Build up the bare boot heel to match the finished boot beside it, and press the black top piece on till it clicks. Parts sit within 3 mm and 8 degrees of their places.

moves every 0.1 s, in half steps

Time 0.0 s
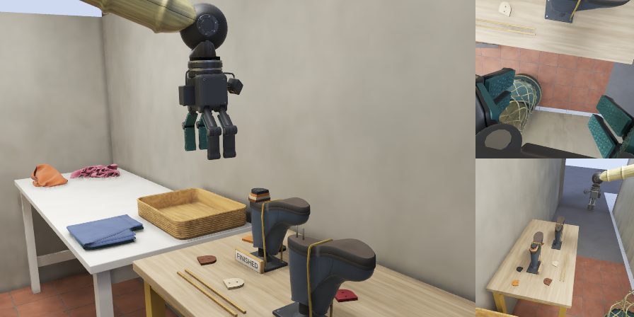C510 R487533459500600499541500409112e375439431

hold
B502500504
B509500515
B518500530
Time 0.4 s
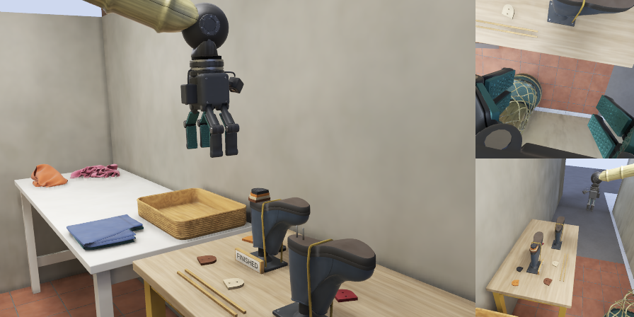C510 R488533465500600500543500410112e377439433

R506504508 B525501544
R504504509 B532502557
B537502564
R498498505 B541503569
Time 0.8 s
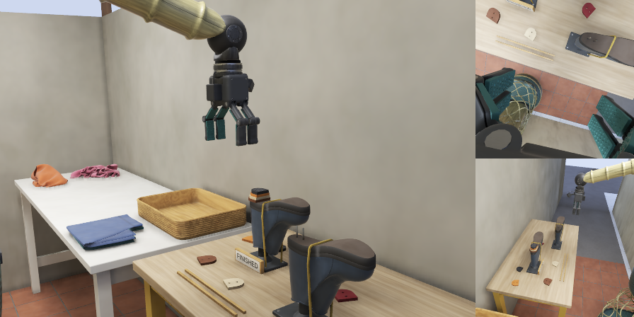C510 R498533504500600500558500419112e393439451

B542503573
B542503570
B540502567
B535502559
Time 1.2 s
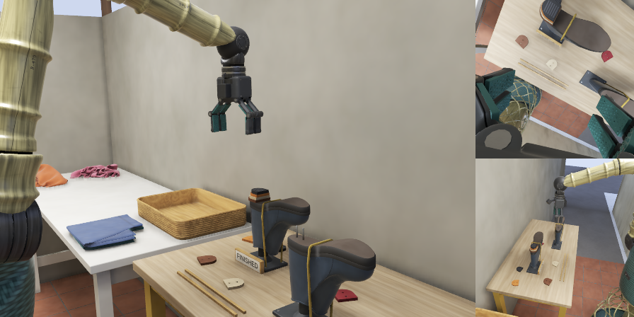C510 R500534552500600499574499433112e408439478

R498498496 B528501548
B521501534
R499496492 B512501521
hold
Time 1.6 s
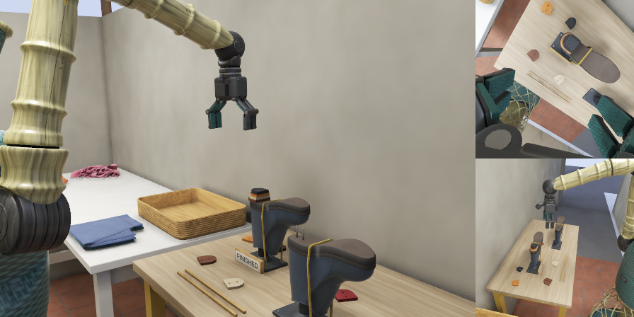C510 R497534572500600499580499440112e413439493

R499498492
hold
hold
hold
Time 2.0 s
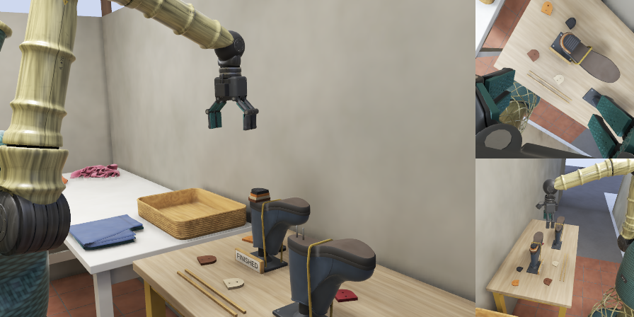C510 R498534572500600499580500440112e414439493

hold
hold
R493518503500504500467 B500500500
R487542510500508500500
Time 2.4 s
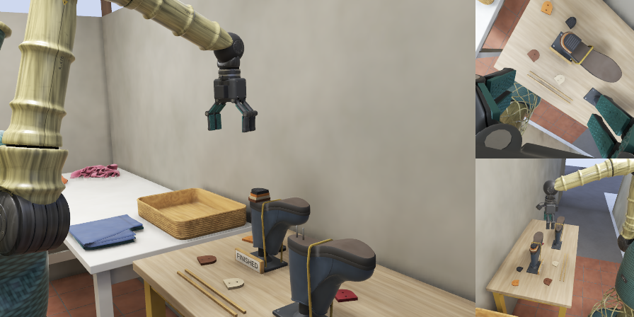C510 R497536572500600500578500438104e413439494

R480568515500514500500
R477584517502518499500
R471600519502518499500
R468610523500518500500
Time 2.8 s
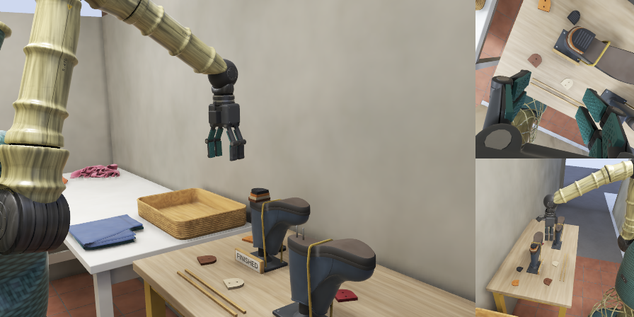C510 R491555576500600500570500429079e413441502

R468614523500518500500
R467614524500518500500
R468612521502518499500
R468612521502518499500
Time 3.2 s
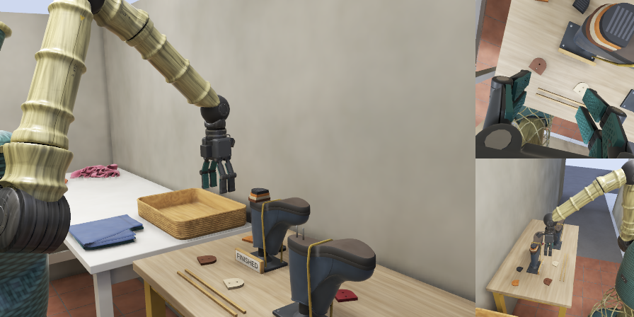C510 R485580580500600500560500420079e415446516

R468612523500518500500e511536574
R468616523500520500500e511542578
R470614522502520499500e517544573
R471612519502518499500
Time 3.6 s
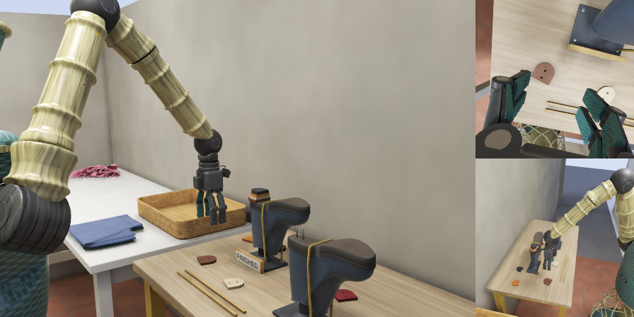C510 R479603585500600500549500413079e418455533

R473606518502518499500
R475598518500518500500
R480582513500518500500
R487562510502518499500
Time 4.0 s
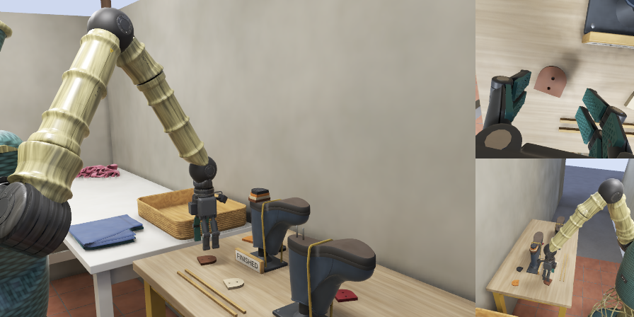C510 R473626589500600499535499406079e422466546

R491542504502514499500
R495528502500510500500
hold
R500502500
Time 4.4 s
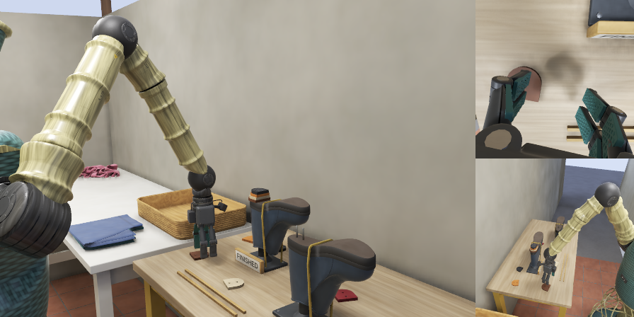C510 R473631589500600499529499404079e424470551

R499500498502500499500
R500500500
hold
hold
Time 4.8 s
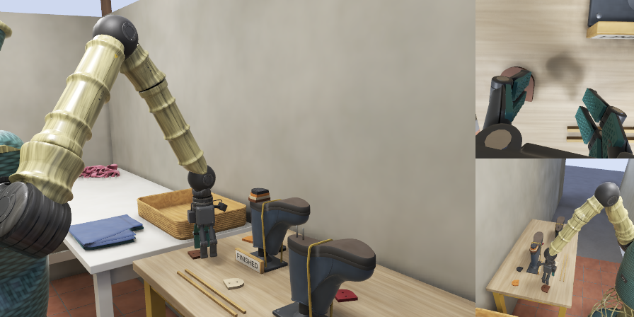C510 R473631589500600500529500404079e424470550

hold
R491500510500498500500
R483500525500496500500
R472500541498494501500
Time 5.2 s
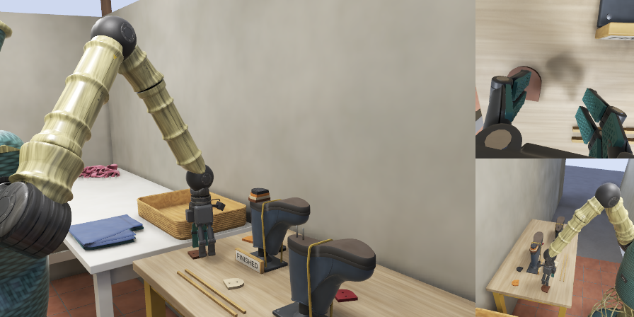C510 R470631593500600500531500405079e422470552

R467500550500492500500e480510515
R470502546500490500500e497508508
R476506535500490500500
R486510524500492500500
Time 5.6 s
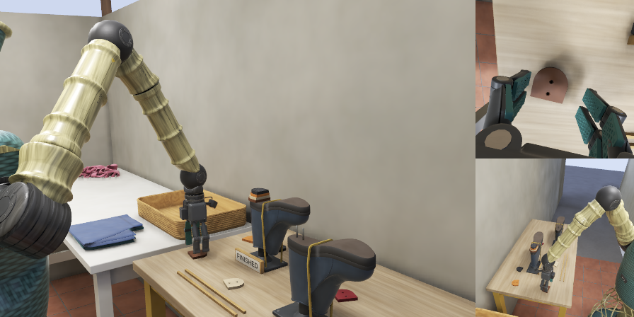C510 R465632602500600499537499407079e420472555

R490512513
R495508504501498502500
R500502500
hold
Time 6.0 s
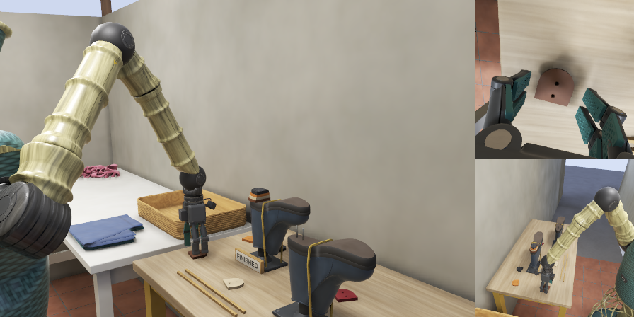C510 R464633603500600500539500408079e420473556

hold
R500510500501498497500
R500522500
R500522500500498500500
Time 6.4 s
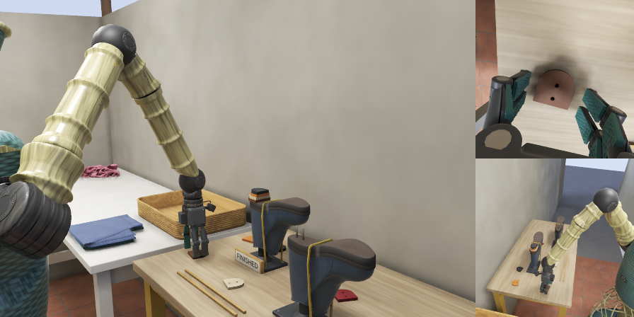C510 R464635603501600500540500408079e421475557

R500512500
R500504500
hold
R500500500500500500468
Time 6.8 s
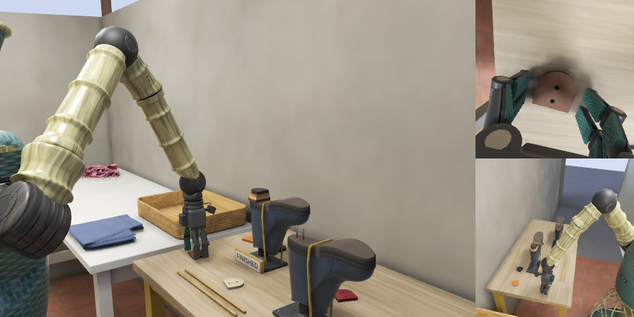C510 R464637603500600500540500408079e422476557

hold
hold
hold
hold
hold
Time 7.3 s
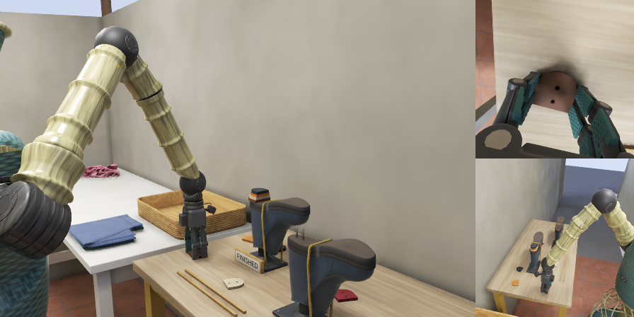C510 R464637603500600500540500408056e422476557

R505482491
R513464479500498500500
R524448461500490500500
R537442444500480500500
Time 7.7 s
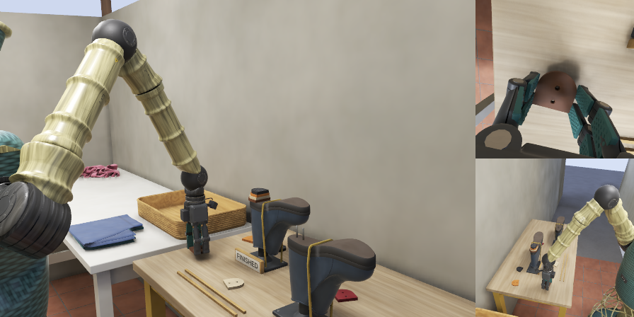C510 R467631598500600500543500410056e423471552

R548438431500468500500
R554436419498460501500
R557438416498456501500
R559438415498454501500
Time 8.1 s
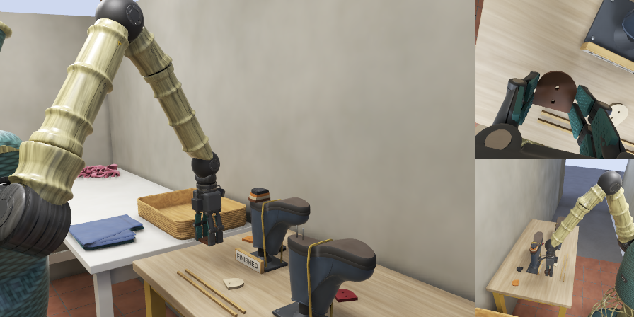C510 R476619584500600500563500422056e433459532

R560442412499454498500
R560442412499452498500
R559444411497454499500
R560444412497454499500
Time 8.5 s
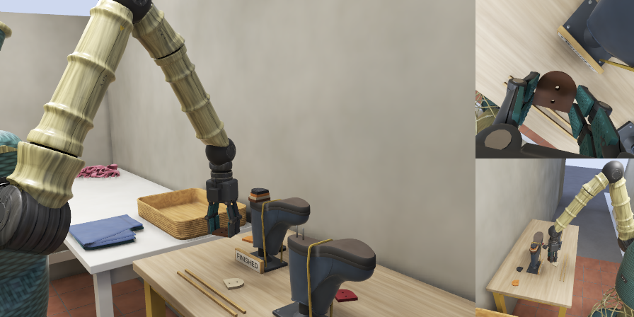C510 R491604563500600501588500452056e442451508

R561444412498454501500
R561444412498454501500
R561444410497454499500
R558448413499454498500
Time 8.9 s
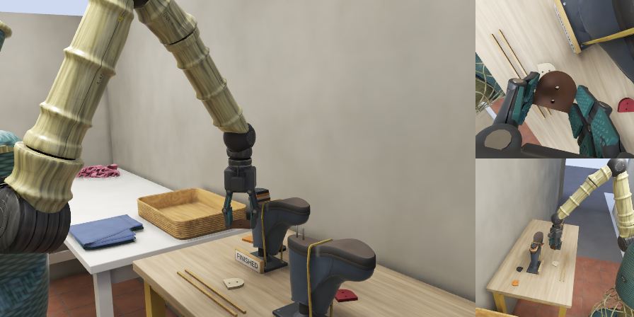C510 R504592544500600501599500485056e449448481

R553452422499458498500
R548458431497464499500e506500421
R548460435497466499500e471486480
R550458434497464499500e442474532
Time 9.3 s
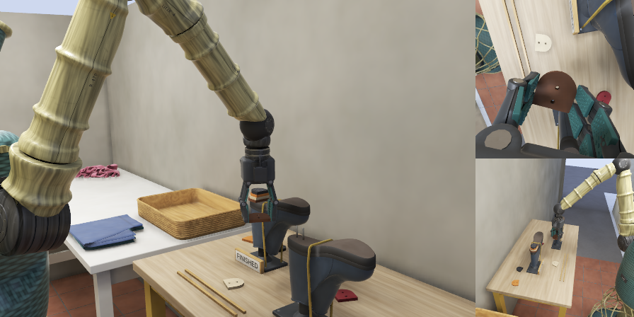C510 R515583527500600501599500514056e449447463

R548454431497462499500e437474550
R550454430499460498500e449480542
R548458431499458498500e465488529
R542466442499462498500e478492519
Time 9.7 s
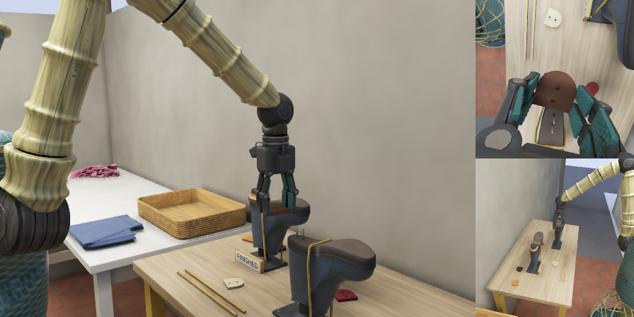C510 R525574512500600501591500542056e439443470

R529474457499470498500e488496512
R518482472497484499500e493498510
R512488482497494499500e496500506
R507496490e500500504
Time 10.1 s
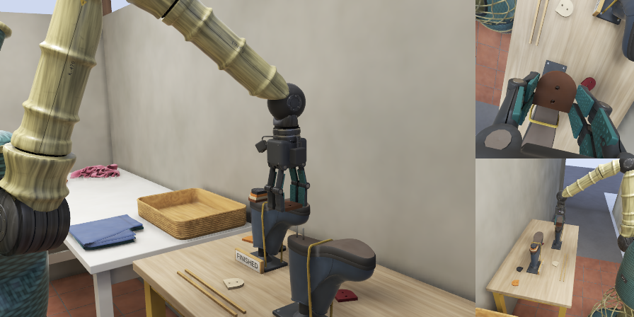C510 R529570506500600500584500555056e437442472

R503498497500500500500e501500502
hold
hold
hold
hold
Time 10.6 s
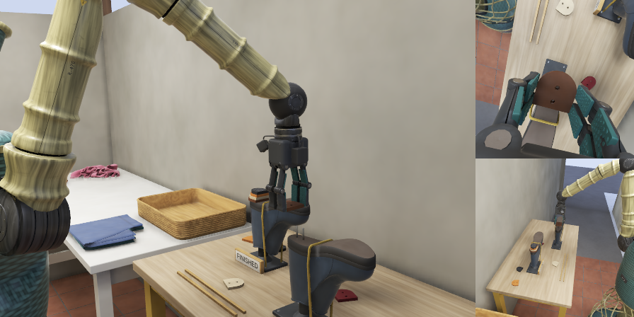C510 R530569505500600500584500555056e437442472

R507506490e505502515
R515514480e508504529
R522522475e515508535
R524526474e518510536
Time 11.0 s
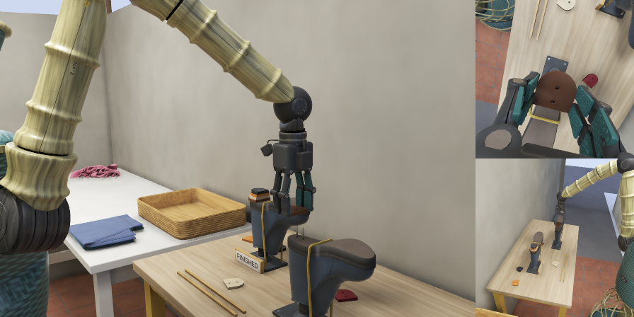C510 R533572501500600500584500555056e439443477

R517526479e517510529
R510522487499498498500e513508525
R502514495e506506524
R499508498e501504522
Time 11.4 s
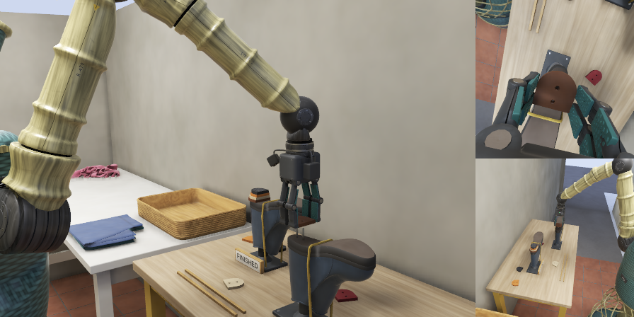C510 R536577498500600500583500556056e442445482

Re500502515
hold
hold
hold
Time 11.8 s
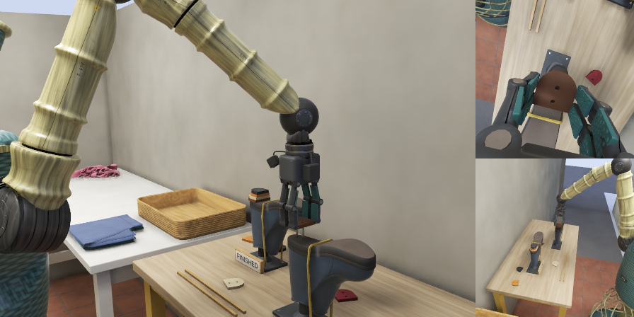C510 R536578498500600500583500556056e442445484

hold
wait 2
R499498503
hold
hold
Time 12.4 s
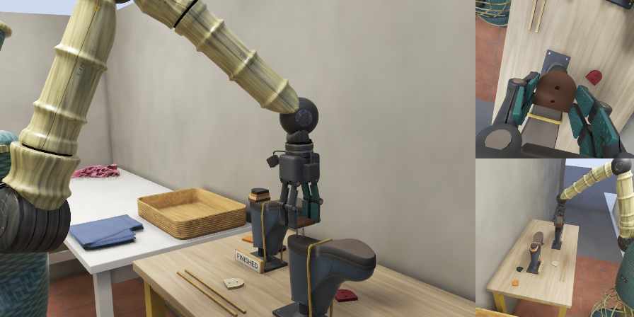C510 R536578498500600500583500556056e442445484

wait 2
R500500500
R500502500
R499506498
R497510499
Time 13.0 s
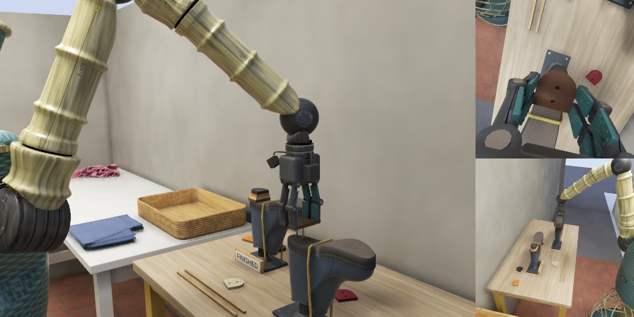C510 R536578498500600500583500556056e443445484

R498510501
R498510501
R500510500
R497512499
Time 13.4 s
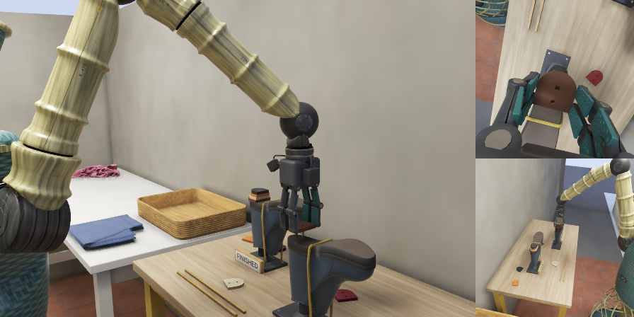C510 R536581498501600500583499556056e444446484

R498512501
R498510501
R498510501
R497510499
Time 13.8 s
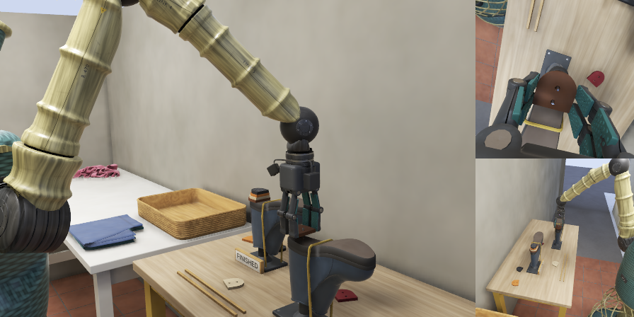C510 R536583498501600500583500556056e446446484

R497510499
R497510499
R497510499
R498510501
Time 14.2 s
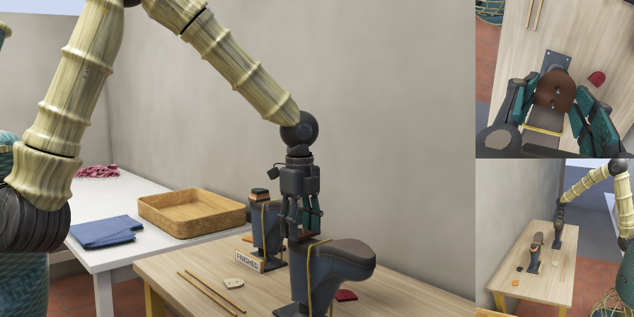C510 R536585498501600500583499556056e447447484

R498510501
R497510499
R497506499
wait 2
R500500500
hold
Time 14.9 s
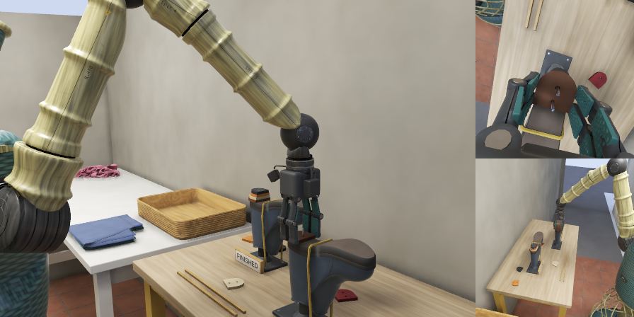C510 R536586498500600500583500556056e448448484

hold
hold
R498500501500500500519
hold
hold
